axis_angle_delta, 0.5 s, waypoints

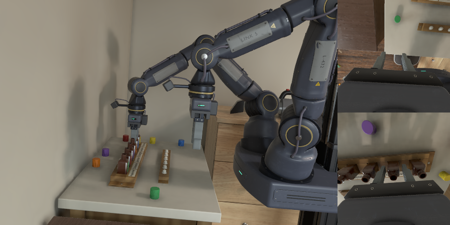R 570 -99 47, 0 0 -100, 0 -100 0, 46. L 362 279 172, 0 0 -100, -1 -100 0, 46. Base. Camera 434 1077 383, 1 -99 -17, -100 -2 8

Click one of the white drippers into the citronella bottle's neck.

right position: 0.0 0.0 3.4; rotation: -0.96 0.01 -0.27 0.2
left position: 0.0 0.0 0.0
base: 0.0 0.0 0.0
